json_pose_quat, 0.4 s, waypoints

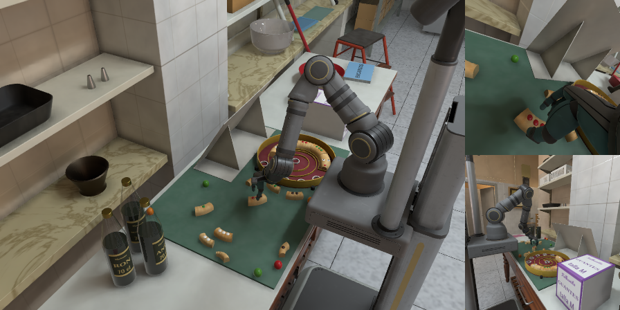R 390 92 56, 10 19 -98, 68 -72 -7, 24, tips 13 14 104, 13 65 105, 6 36 62. Base. Camera -60 1059 1045, 39 -69 -61, -87 -49 0
{"arm": {"position": [0.390, 0.092, 0.056], "rotation": [0.072, -0.925, -0.364, -0.081], "gripper": 0.024, "thumb": [0.013, 0.014, 0.104], "index": [0.013, 0.065, 0.105], "middle": [0.006, 0.036, 0.062]}, "base": [0.000, 0.000, 0.000]}

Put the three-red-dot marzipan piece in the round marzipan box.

{"arm": {"position": [0.390, 0.091, 0.028], "rotation": [0.075, -0.923, -0.367, -0.083], "gripper": 0.018, "thumb": [0.013, 0.019, 0.104], "index": [0.013, 0.060, 0.105]}}
